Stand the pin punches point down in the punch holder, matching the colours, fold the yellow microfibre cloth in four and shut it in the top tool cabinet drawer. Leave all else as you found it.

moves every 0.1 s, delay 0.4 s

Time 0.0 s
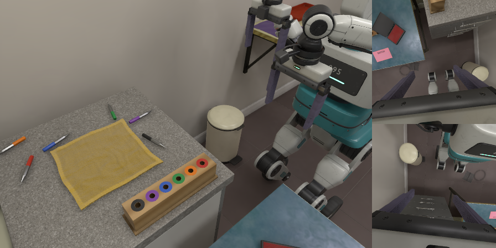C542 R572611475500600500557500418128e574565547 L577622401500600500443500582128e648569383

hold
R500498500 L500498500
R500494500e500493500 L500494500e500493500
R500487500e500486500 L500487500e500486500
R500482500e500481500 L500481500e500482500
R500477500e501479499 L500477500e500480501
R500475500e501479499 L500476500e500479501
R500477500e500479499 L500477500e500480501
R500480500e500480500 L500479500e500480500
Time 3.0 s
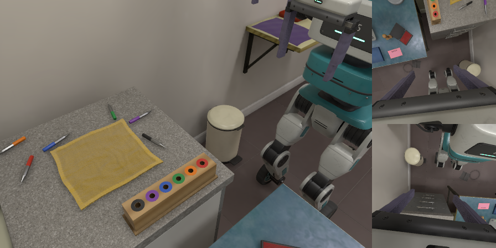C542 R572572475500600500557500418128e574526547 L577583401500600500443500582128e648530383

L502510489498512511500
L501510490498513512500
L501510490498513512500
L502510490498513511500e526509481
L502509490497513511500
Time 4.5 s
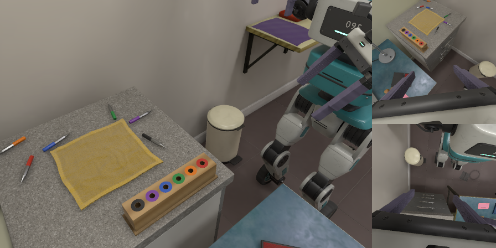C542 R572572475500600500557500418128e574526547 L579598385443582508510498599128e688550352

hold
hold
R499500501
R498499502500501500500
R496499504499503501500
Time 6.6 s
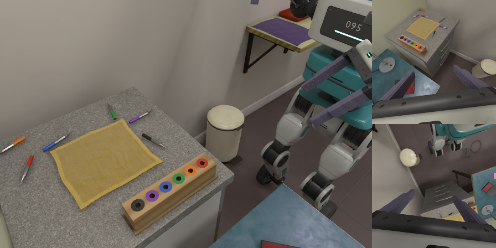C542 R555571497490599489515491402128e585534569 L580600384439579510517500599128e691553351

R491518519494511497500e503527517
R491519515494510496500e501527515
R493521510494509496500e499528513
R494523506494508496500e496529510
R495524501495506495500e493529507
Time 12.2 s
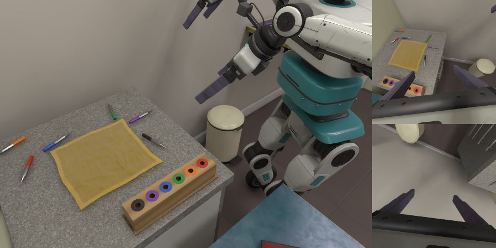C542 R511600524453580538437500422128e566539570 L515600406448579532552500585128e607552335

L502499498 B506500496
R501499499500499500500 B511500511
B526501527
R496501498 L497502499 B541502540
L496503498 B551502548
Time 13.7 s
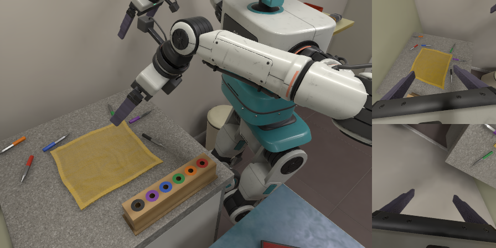C542 R451600499450580532447501415128e500539551 L468600383444579526543500590128e567552322

R500500499 B501500552
L501500499 B501500560
R500500499 B500500566
B500500571
B500500574
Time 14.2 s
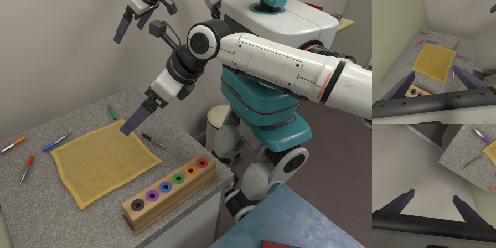C542 R447600486446580526457500410128e488539541 L478600372442579519532500595128e585552322

B500500575
B500500574
B500500571
R500500500 B500500566
B500500560
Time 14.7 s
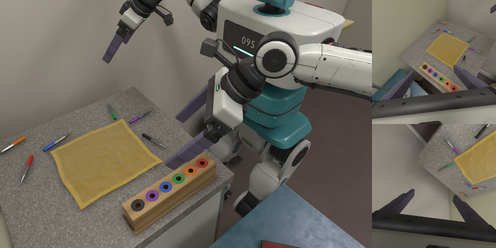C542 R443600454441580513479500402128e471539519 L500600350439579505509500600128e614553327

B500500552
B500500543
L499500500 B500500532
B500500521
R499500501 L499500501 B500500509
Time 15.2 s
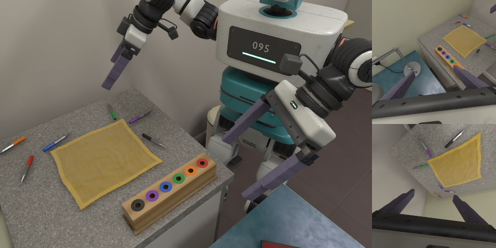C542 R448600416440580495508500400128e456539484 L532600333440579487480500598128e650553344

R499500502 L499500501
hold
hold
hold
R500500501500502500460 L505500504
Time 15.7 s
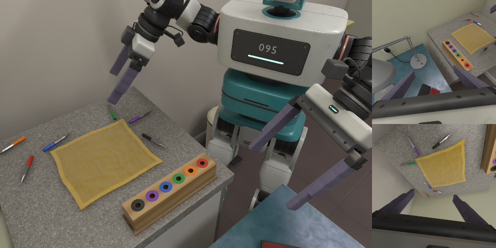C542 R452600405441580490517500401128e453539476 L543600330441579482471500596128e657552350

R499500502500506500460e498502493 L510499509500501500500
R498502504500510500460 L518497514
R497504506500513500460e499501488 L524497519500502500500
R496507510500516500460e499500489 L527497522500503500500
R495510512500517499460 L526497521
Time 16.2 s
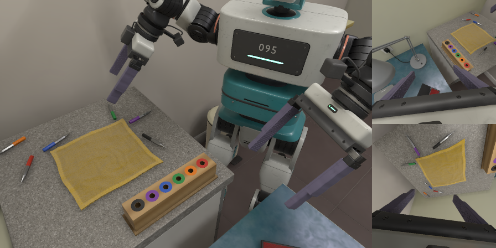C542 R452600405441580491516500401128e454539476 L543600330441579482471500596128e657553350

R493513514500517499460 L519498516501501499500
R491516516500516500462 L512499510501501499500
R490520517500516500500 L506500505
R491521518499517500500
R490523519499517500500
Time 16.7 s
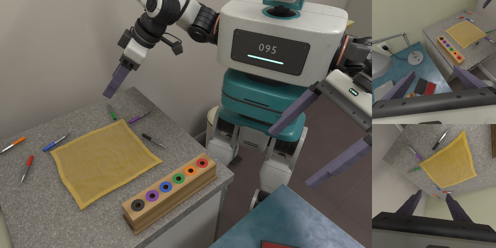C542 R449604410441581508486500401059e452540470 L557598342440578484475501597128e671559357

R490524520500516499500
R490525520500516499500e495510503
R490526519500517500500
R491526518500517500500
R492526518499516499500
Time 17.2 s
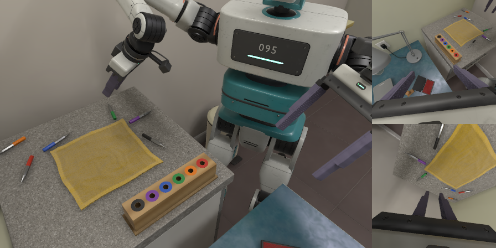C542 R444614419446581524458499409032e450545470 L559598344441579485475500597128e673560358

R493525517499516499500e491522507
R494524515500516500500e491523504
R494523513500516500500e493521502
R496521511500515500500e494519503
R497516508500511500500
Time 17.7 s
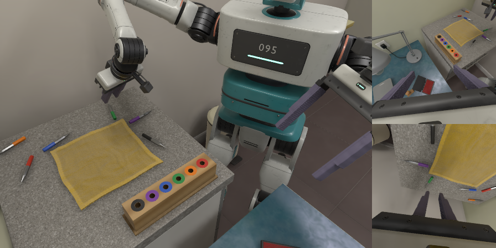C542 R439629430458582540431500427032e446552472 L559598343441579485475500597128e673560358

R498510505500506500500
R500505502500503500500
hold
hold
R499505501499500500500
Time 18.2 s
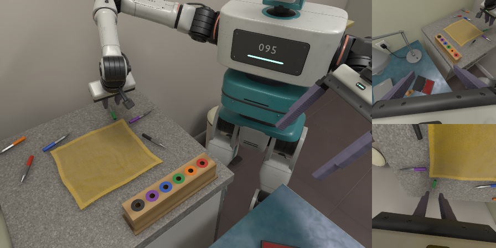C542 R436641437471582550413500450032e442563473 L559598344441579485475500597128e673560358

R499512502499501500500e498510502
R498521504500502500500e497514500
R498527505500503500500e496517502
R498525505e497517501
R498520504499501500500e498513503
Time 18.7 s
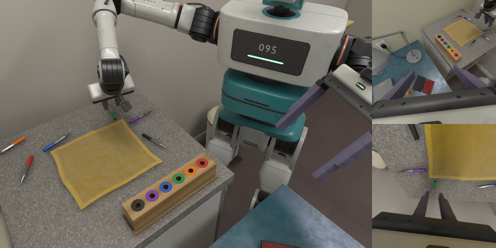C542 R436644438473582550412500453032e442565474 L559598344441579485475500597128e673560357

R498513503e499508503
R499507502e500502500
hold
hold
R500500500
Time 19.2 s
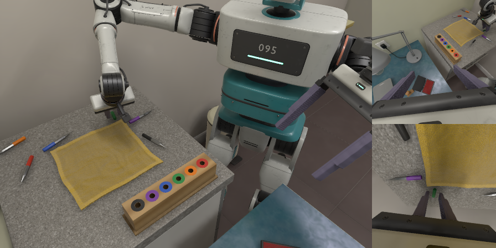C542 R435656440475582551410500456032e440573474 L559598343441579485475500597128e673560357

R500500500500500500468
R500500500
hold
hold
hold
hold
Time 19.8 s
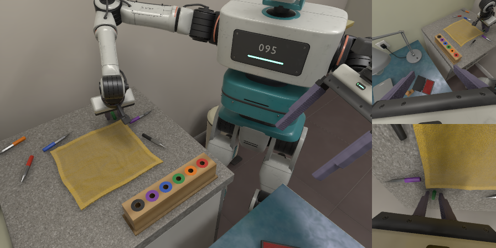C542 R435657440475582551410500456032e440573474 L559598344441579485475500597128e673560358

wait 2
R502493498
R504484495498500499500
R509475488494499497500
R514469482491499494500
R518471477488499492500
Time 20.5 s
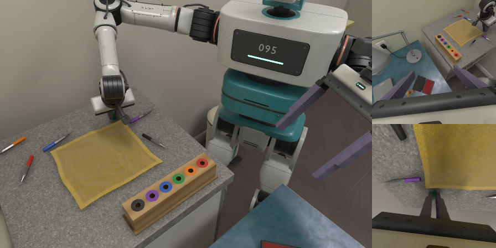C542 R435657440475582551410500456012e440573474 L559598344441579485475500597128e672560357

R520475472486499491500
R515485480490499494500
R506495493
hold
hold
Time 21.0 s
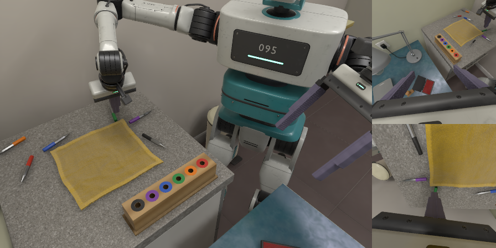C542 R442642431482592536411501454000e441570479 L559598344441579485475500597128e672560357

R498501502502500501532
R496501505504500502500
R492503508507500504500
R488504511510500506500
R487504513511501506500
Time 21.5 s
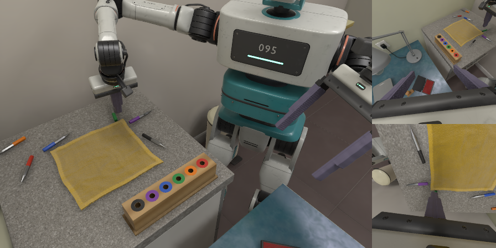C542 R444640428485594531411501454000e441569480 L559598344441579485475500597128e672560357

R488503512510501506500
R492503509508500505500
R494502506505500503500
hold
R499500501501500501500
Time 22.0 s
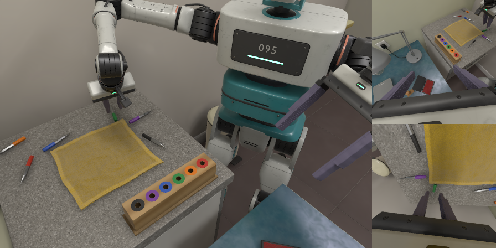C542 R439642433477585547411501455032e441568474 L559598343441579485475500597128e672560357

hold
hold
R500504501
R500509503
R499516505500501500500
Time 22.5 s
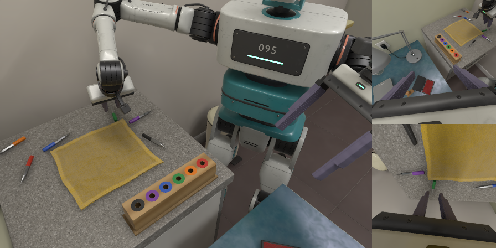C542 R437642435474582551411500455032e441568472 L559598344441579485475500597128e672560357

R498521506
R498522506500501499500
R498520505
R499516505
R499512504e500501500
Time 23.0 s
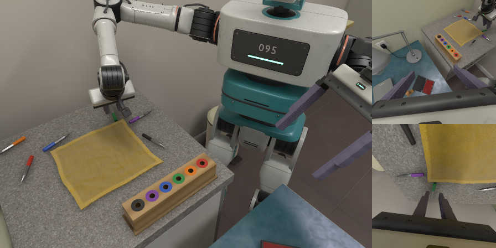C542 R437647437474582552411500455032e441570472 L559598344441579485475500597128e672560357

R499508502
R499504500
R500502500
hold
R500501500500500500468
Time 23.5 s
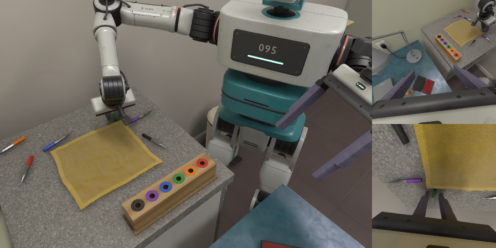C542 R436657439475582552410501456032e440573473 L559598344441579485475500597128e672560357

hold
hold
hold
hold
hold
hold
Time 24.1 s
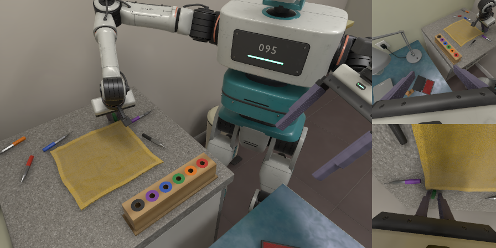C542 R435657439475582552410500456015e440573472 L559598343441579485475500597128e673560358

hold
R502493499499500499500
R505485495498500499500
R509475488495500497500
R513468482492499495500
R517469477488498493500
R520474473485498491500
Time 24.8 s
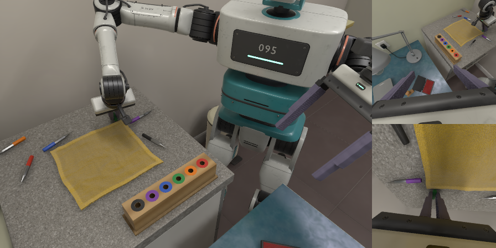C542 R437654438476583550410500456012e440572474 L559598344441579485475500597128e672560357

R522477469485499491500
R524478467485499491500
R527480464484499490500e502492501
R528481463484499490500
R529481461484499491500
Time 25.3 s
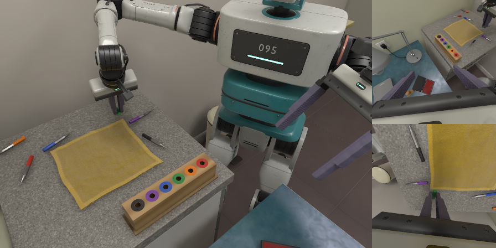C542 R446639425487595528412502453012e441569479 L559598344441579485475500597128e672560357

R530482460484499491500
R531483460484498490500
R531484459484498490500
R531486459484499491500e500496493
R531487460484499491500e500497494
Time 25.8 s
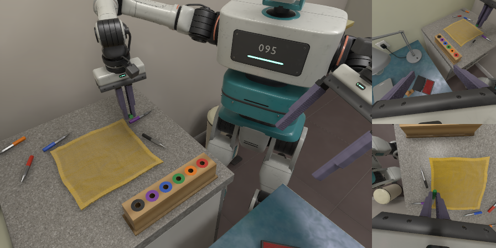C542 R463628404504600498413503450012e442566478 L559598344441579485475500597128e672560358

R530488462483498490500e500500496
R528489463483498490500e499504497
R526491466484499490500
R524492468484499491500
R521493471483499491500
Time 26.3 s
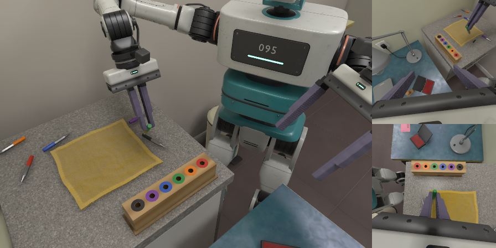C542 R480620381523592469416503446012e442565474 L559598343441579485475500597128e672560357

R519495475484499490500
R515498480484499491500
R512500484485499492500
R508501489489499494500
R505502494494499496500
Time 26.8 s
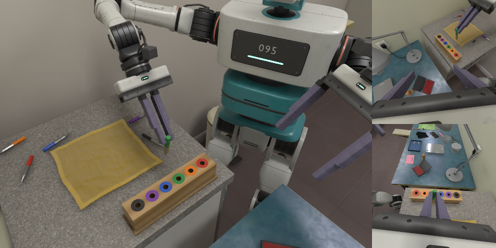C542 R493615364539573444417502444012e441569473 L559598344441579485475500597128e672560357

R502501497497499498500
hold
hold
hold
R500503500
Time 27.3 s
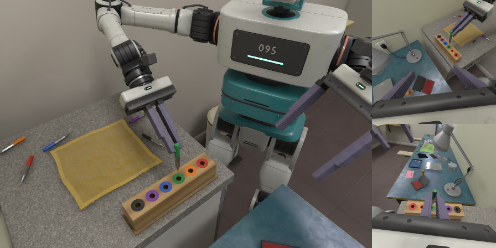C542 R498615359547558433418500442012e440575474 L559598343441579485475500597128e672560358

R500506500
R500510500
R500513499
R500517499
R500519500e500501498
R500520500
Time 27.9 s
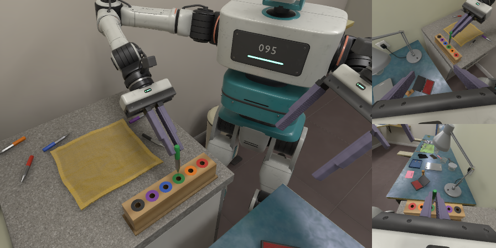C542 R498618359547558433419500442012e440576474 L559598344441579485475500597128e672560357

R500519500
R500519500
R500517500
R500512500
R500507500500500500513
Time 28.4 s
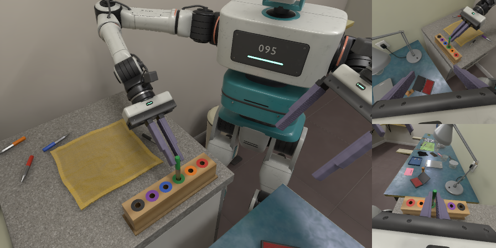C542 R498628358547558433419500442012e440578473 L559598344441579485475500597128e672560358

hold
hold
hold
hold
hold
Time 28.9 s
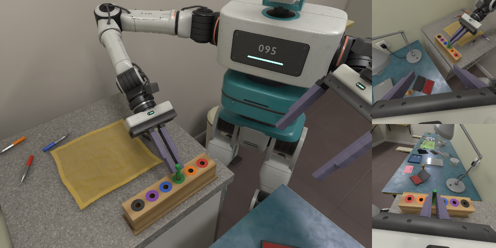C542 R498634359548558433419500442012e440580472 L559598343441579485475500597128e672560358

hold
hold
R498496503
R496490506
R492482513501499501500
